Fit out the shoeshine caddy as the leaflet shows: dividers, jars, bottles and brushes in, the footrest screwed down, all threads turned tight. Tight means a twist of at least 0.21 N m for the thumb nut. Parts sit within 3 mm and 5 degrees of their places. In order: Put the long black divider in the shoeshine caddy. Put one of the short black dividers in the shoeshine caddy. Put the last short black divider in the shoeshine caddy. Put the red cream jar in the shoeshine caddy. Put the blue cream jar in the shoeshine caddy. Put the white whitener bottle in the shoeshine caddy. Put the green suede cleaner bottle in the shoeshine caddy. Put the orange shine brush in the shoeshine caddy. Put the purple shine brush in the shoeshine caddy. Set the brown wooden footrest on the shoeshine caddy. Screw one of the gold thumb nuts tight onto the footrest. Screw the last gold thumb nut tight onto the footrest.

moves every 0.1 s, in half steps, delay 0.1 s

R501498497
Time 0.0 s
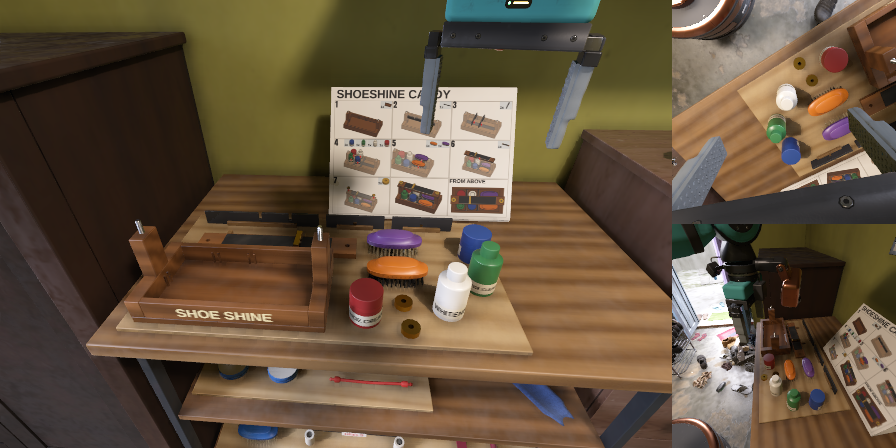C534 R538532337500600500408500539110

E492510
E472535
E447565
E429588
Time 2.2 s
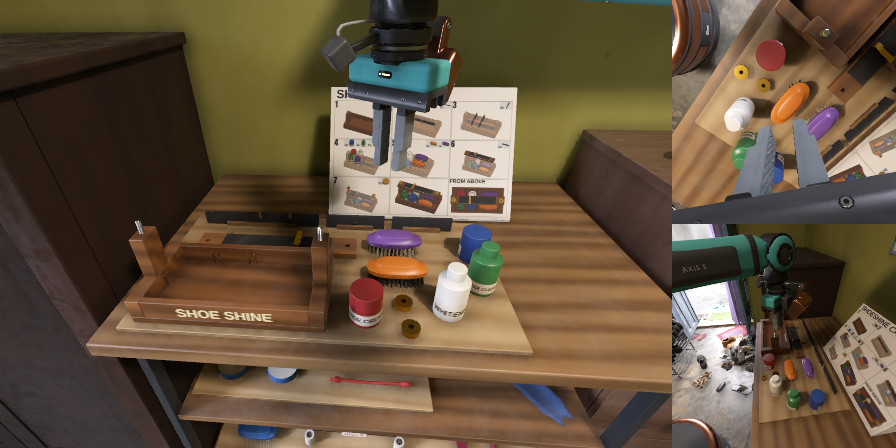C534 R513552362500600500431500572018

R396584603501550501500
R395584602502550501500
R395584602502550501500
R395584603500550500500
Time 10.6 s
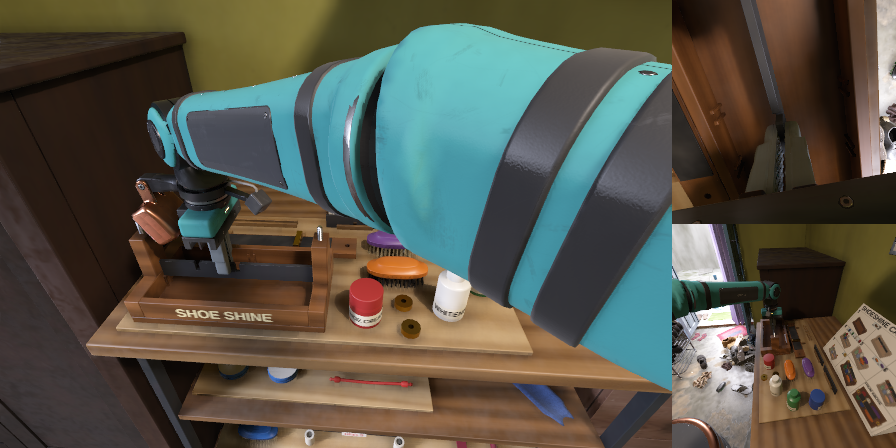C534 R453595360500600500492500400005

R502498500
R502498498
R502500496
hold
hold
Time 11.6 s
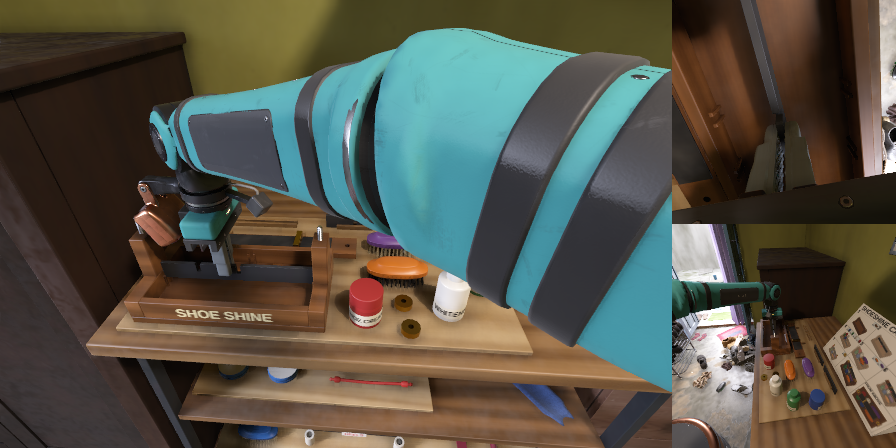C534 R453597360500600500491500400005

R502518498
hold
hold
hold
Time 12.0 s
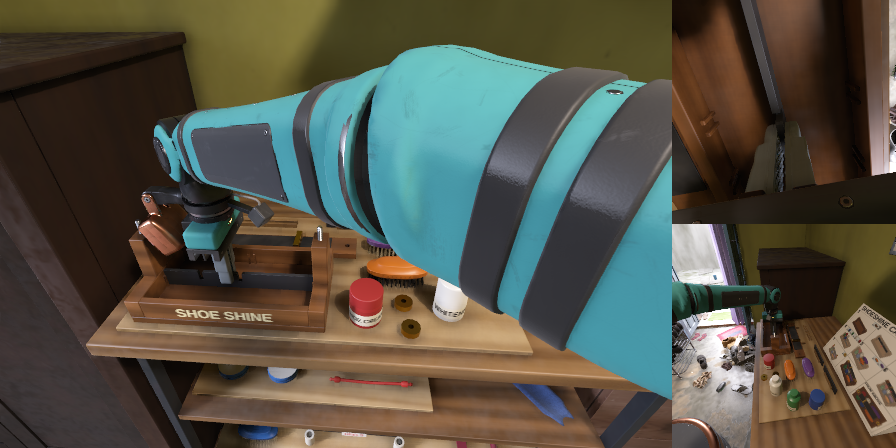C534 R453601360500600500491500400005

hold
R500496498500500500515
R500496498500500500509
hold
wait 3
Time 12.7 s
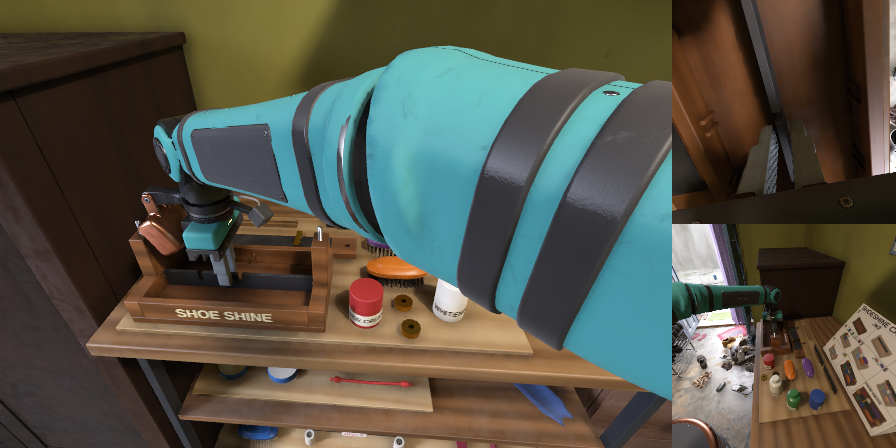C534 R453601360500600500491500400014

R502482498
R504456500
R519434514
R548424540
R578438572
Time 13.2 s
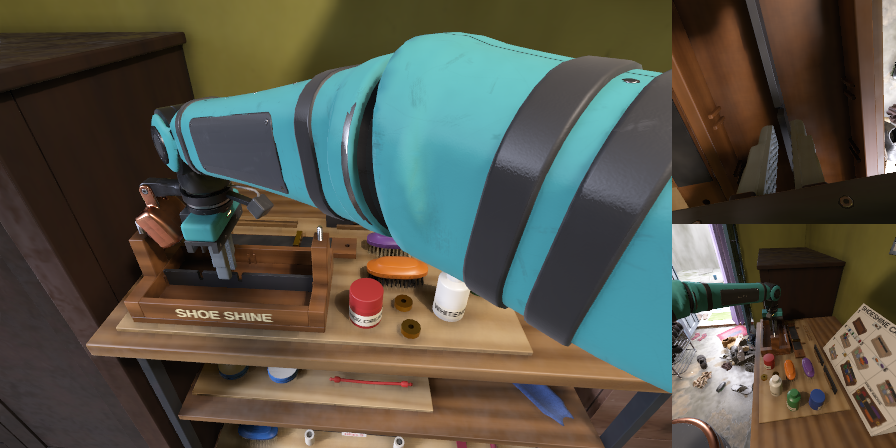C534 R454594361500600500492500400014

R600466596
R613492607500500500504
R620508612
R622512614
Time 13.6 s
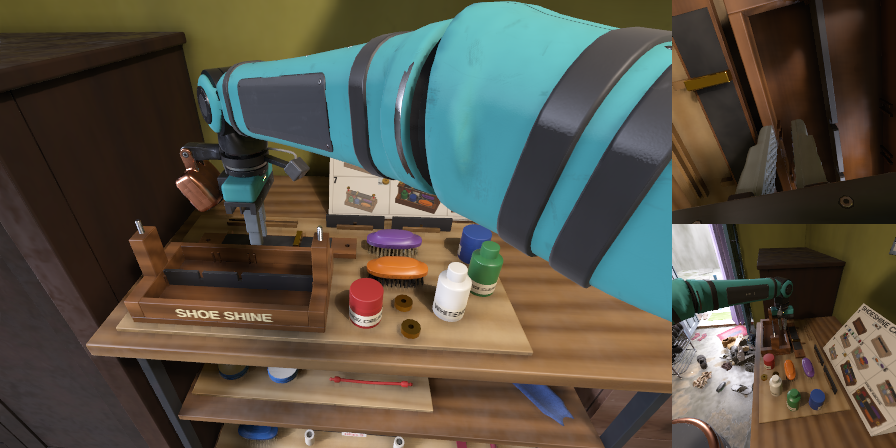C534 R470589376500600500491500400018

R622512614
R622514614
R620514612
R609512601
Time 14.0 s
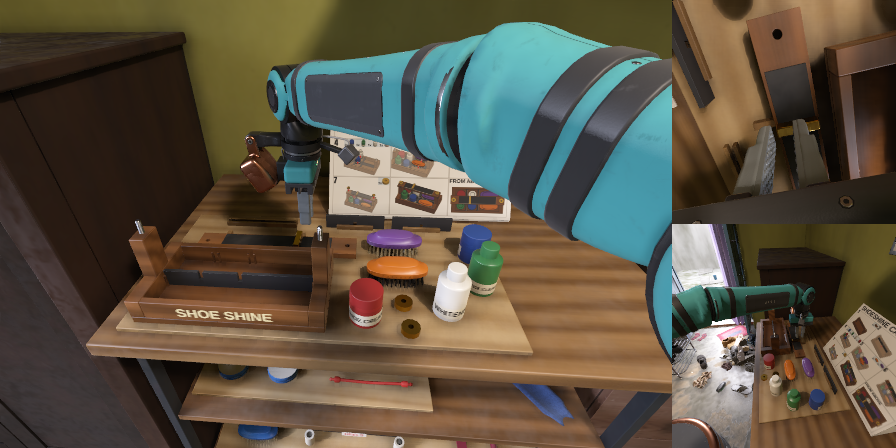C534 R490592396500600500492499400018

R589508583
R563504557
hold
hold
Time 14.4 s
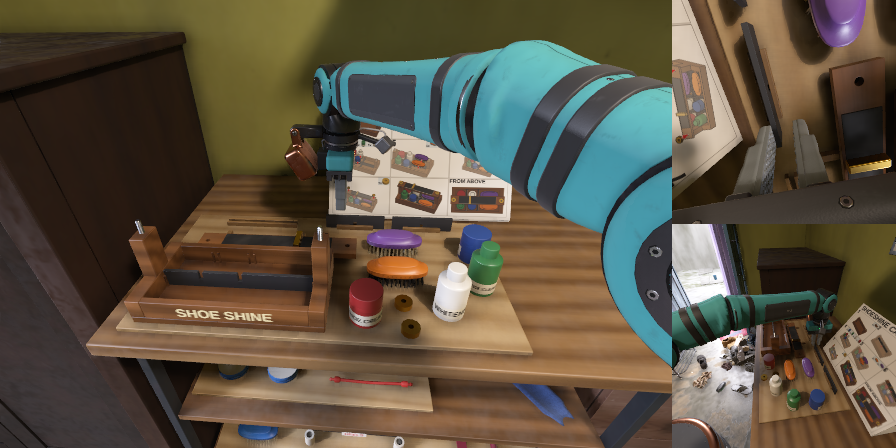C534 R504594409500600499491499400018

hold
hold
R500514500
R500530500
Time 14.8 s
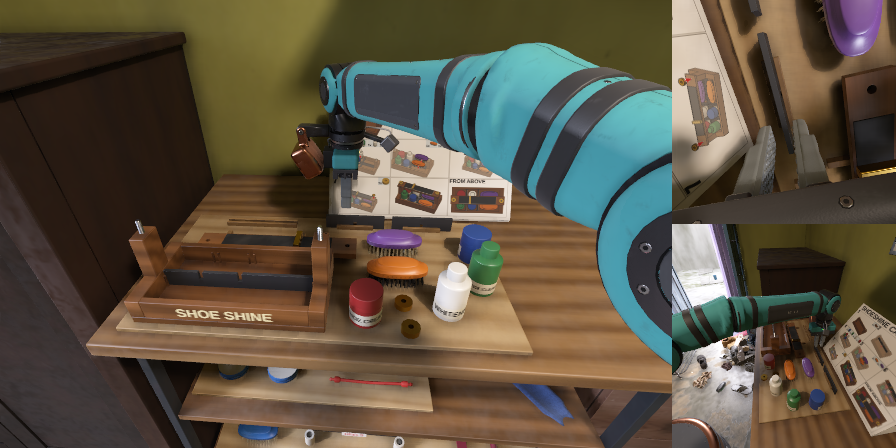C534 R505594410500600500491500400018

R500542500
R500542500
R500540498
R500534498
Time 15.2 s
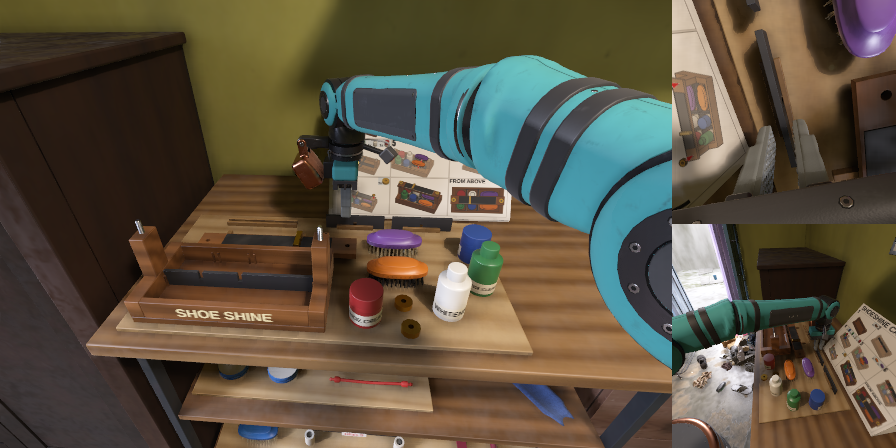C534 R505601410500600500491500400018

R502522498
R502510498
hold
R500498498500500500482
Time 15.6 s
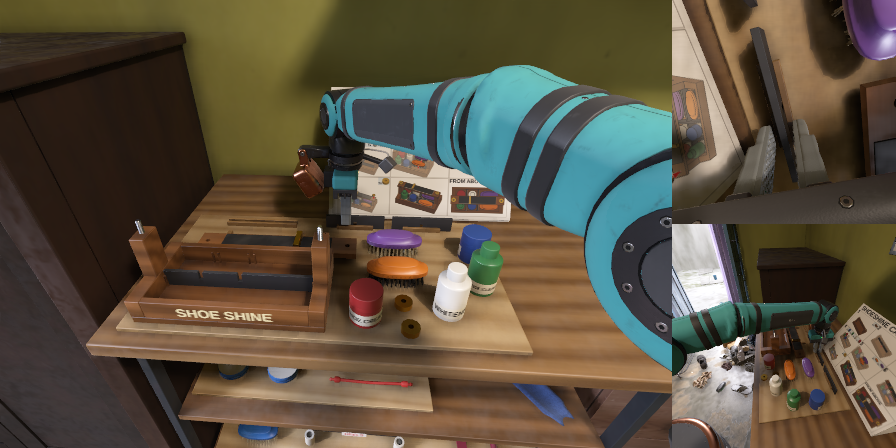C534 R505605410500600500492500400018

hold
hold
R502496498
hold
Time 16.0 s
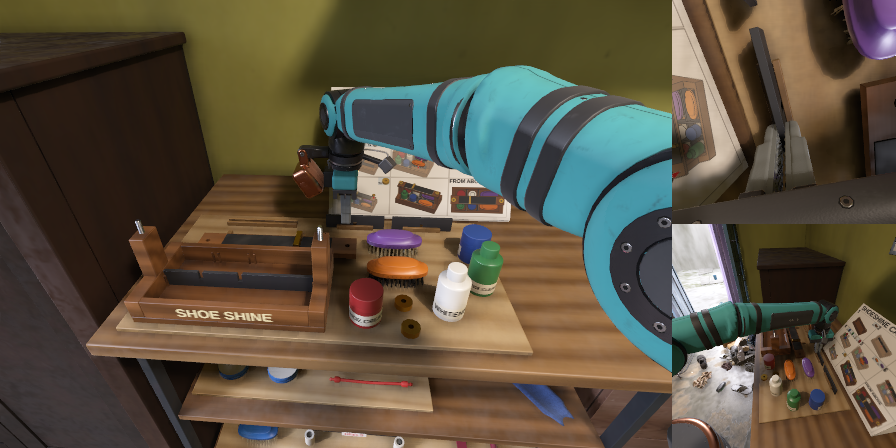C534 R505605410500600500492500400005

hold
R500470496
R496442494500504500500
R476410480500518500500
R452398462500534500500
R419418439500558500500
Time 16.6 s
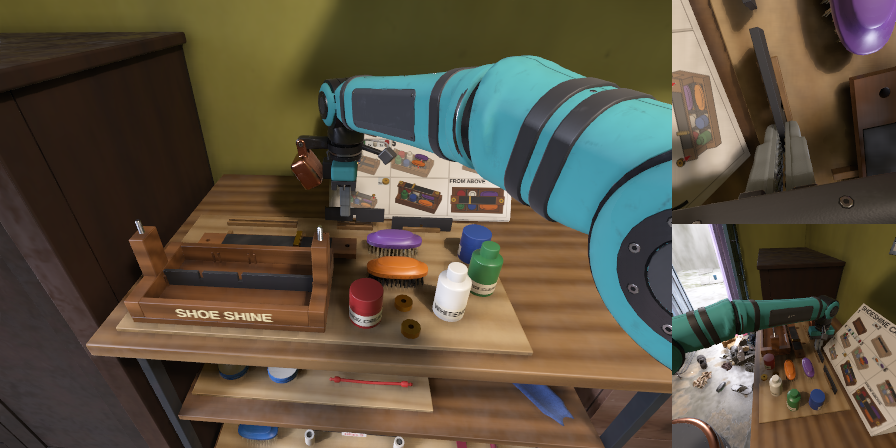C534 R503596409500600500486500401005

R393450420500576500500
R376478408500590502500
R368492405501594502500
R367494404501596502500
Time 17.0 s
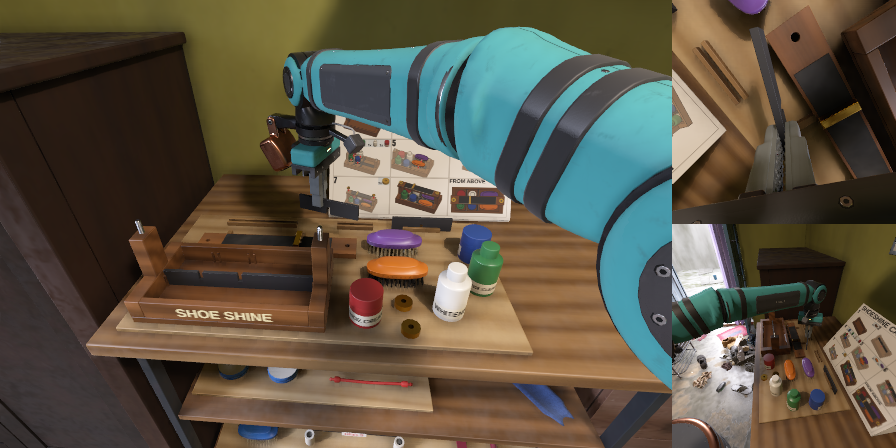C534 R485588397500600500447500415005

R368496403500596500500
R368496402500598500500
R368498403500596500500
R372498406499592502500
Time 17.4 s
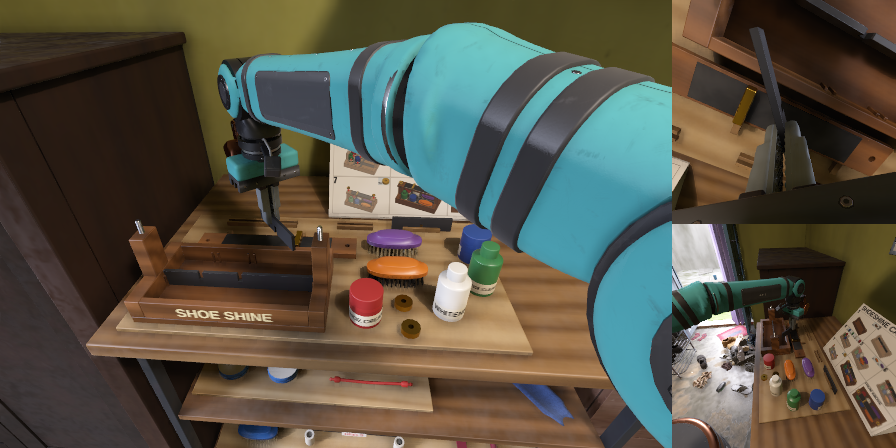C534 R466588383500600500414500449005

R383502412499586502500
R407510431499568502500
R434518450500550502500
R463514470500528500500
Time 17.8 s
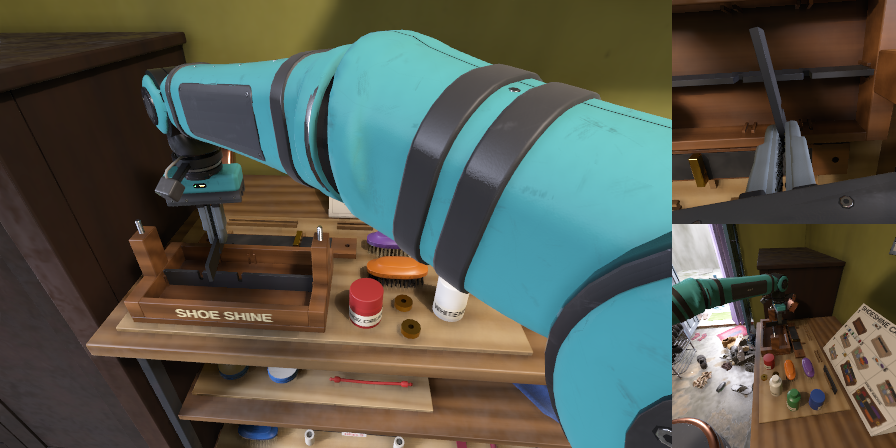C534 R445589368500600500400500499005

hold
hold
hold
hold
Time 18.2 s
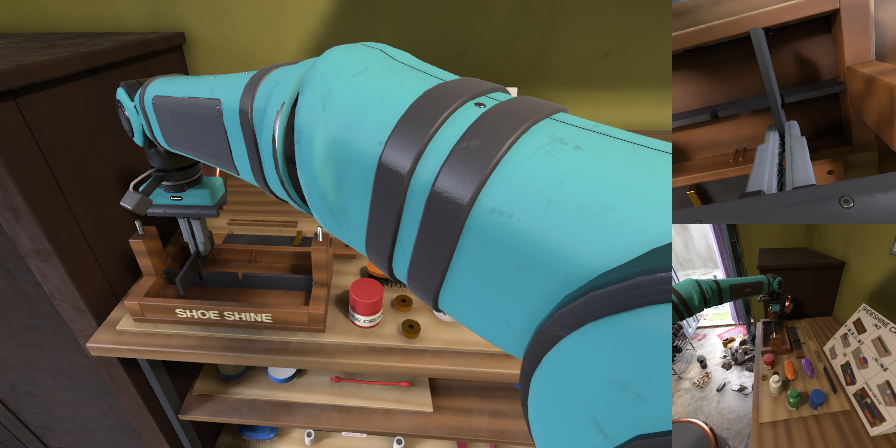C534 R442591366500600500400500508005

R502500496
R502504496
R502506496
R502506498
R502510498
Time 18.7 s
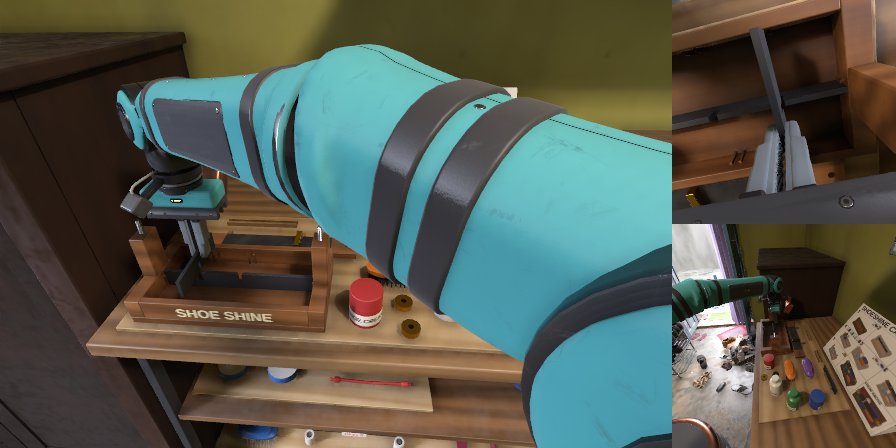C534 R442592365500600500400500508005

R502516498
R502520498
R500518498
R500510498
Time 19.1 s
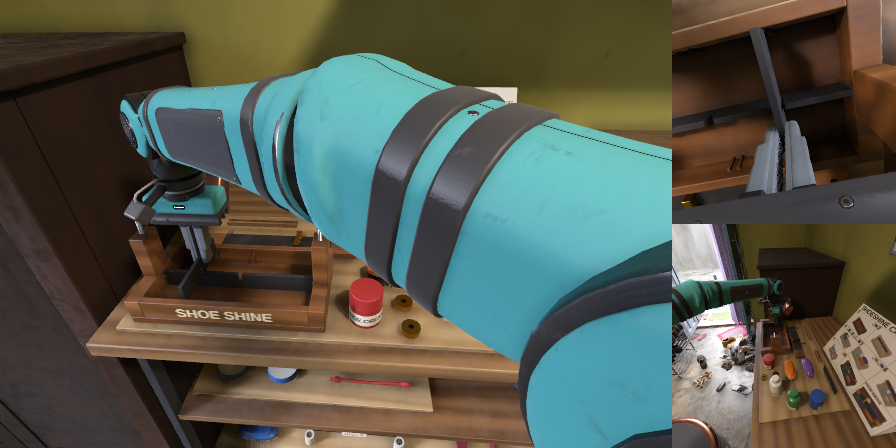C534 R442595365500600499400500508005

hold
hold
hold
R500496498506502502500
R500490498508502501500
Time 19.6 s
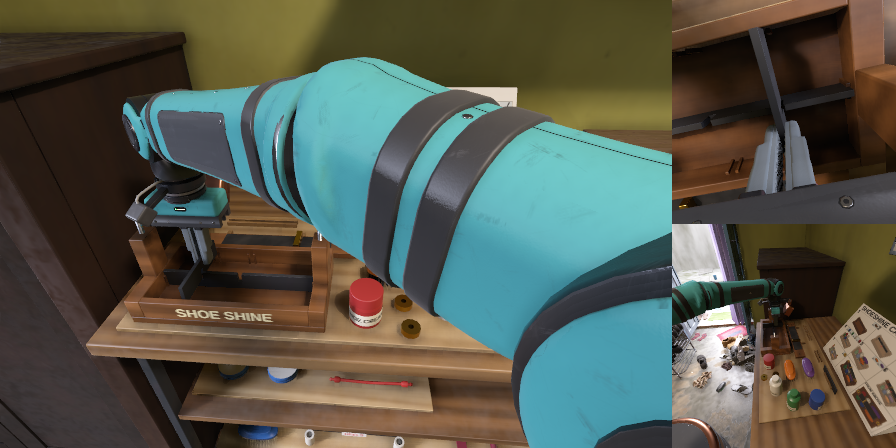C534 R442595366500600499400500508005

R500492498
R502496496504500500500
R504500496
R506502495
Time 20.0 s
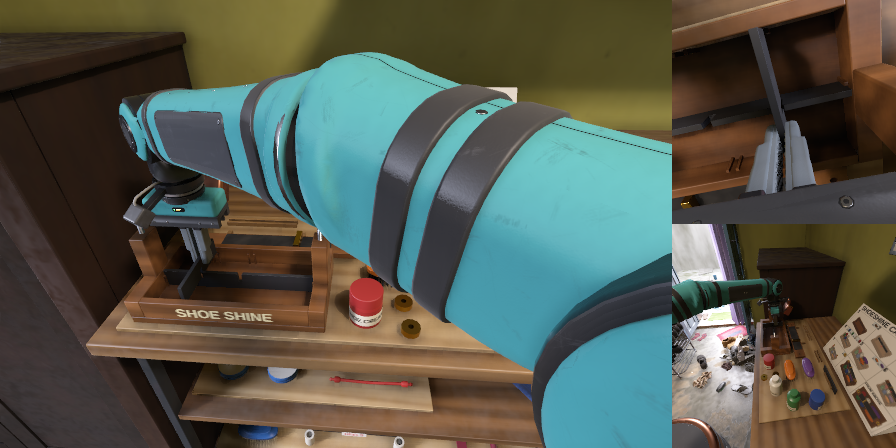C534 R442595365500600502400500509005

hold
R504498498
R502498500
R498498500
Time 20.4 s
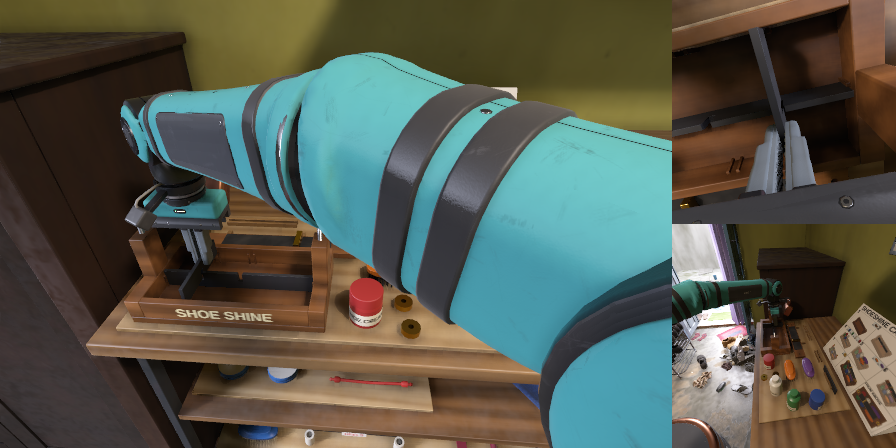C534 R442595365500600502400499508005

R496498500
R494498501
R496498498
R498498496
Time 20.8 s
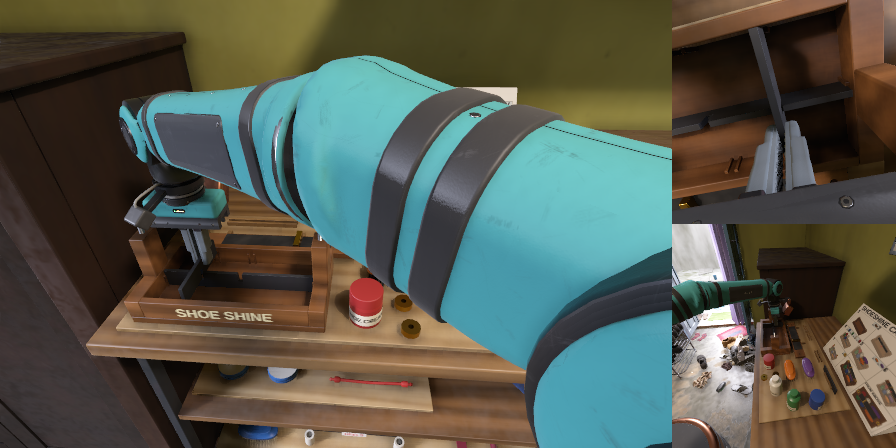C534 R442596366501600502400501508005

R500498496
R501498494
R504500496
hold
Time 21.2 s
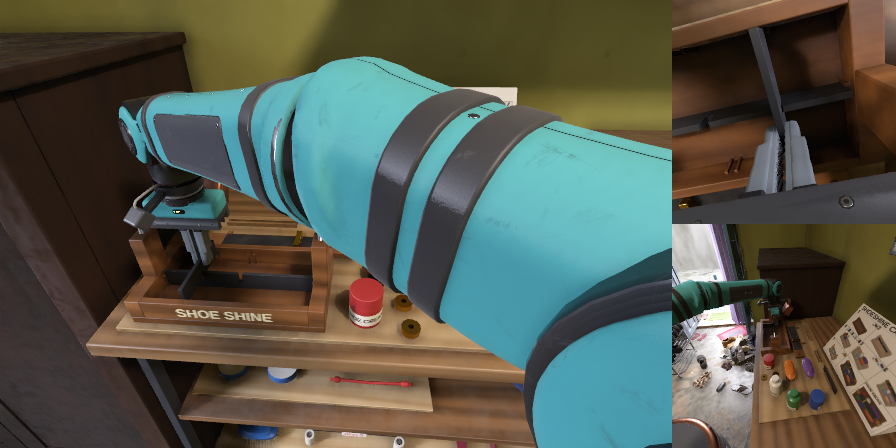C534 R442596365500600502400500509005

hold
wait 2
R500506498
R500516498
R500524498
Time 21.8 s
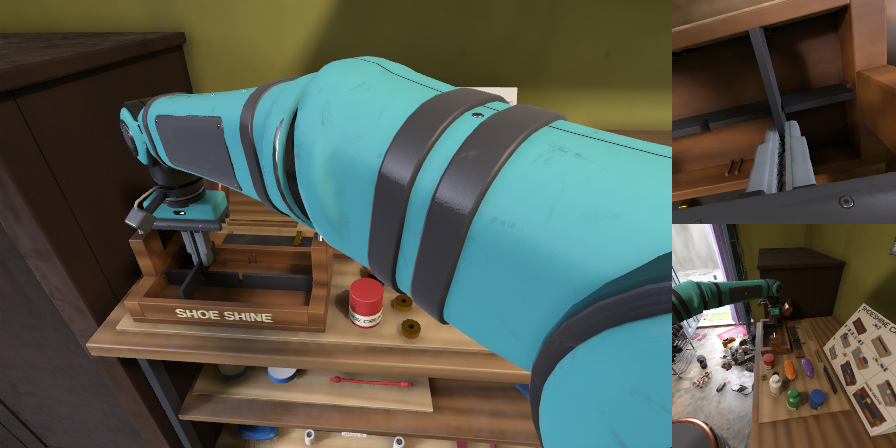C534 R442597365500600502400500509005

R502526498
hold
R502508498
hold
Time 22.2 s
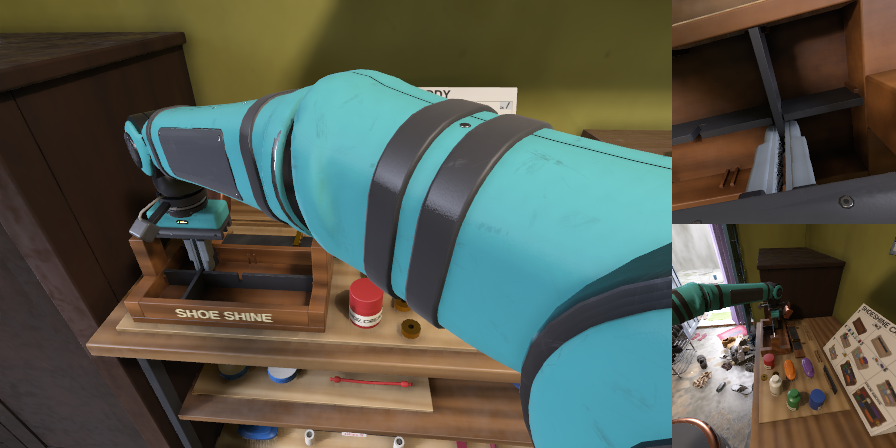C534 R442601365500600502400500509005

hold
R502500498500500500514
R502500498500500500509
hold
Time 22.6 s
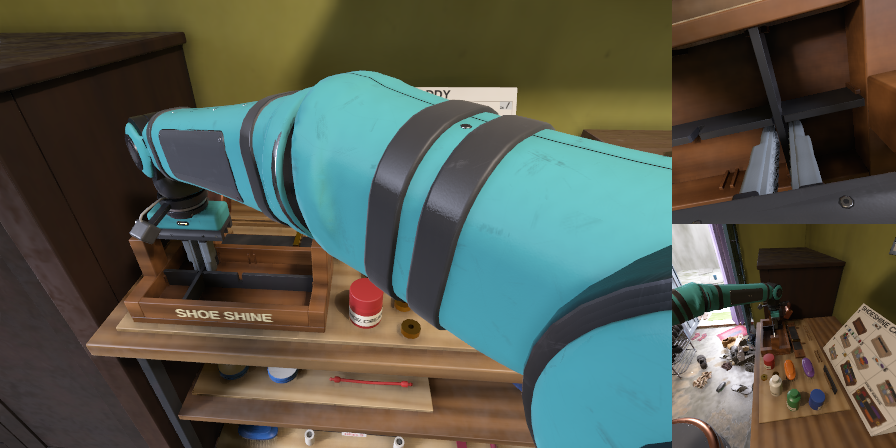C534 R442601366500600502400500508014

hold
R502480498
R504454500500502500500
R529438508500512500500
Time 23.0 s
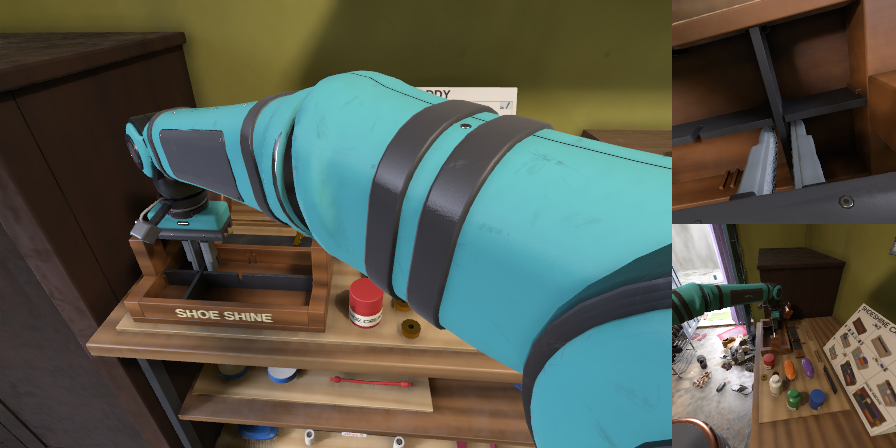C534 R442599366500600502400500509014

R572442524500530500500
R615458539500546500500
R643478550500558500500
R655490554500564500504
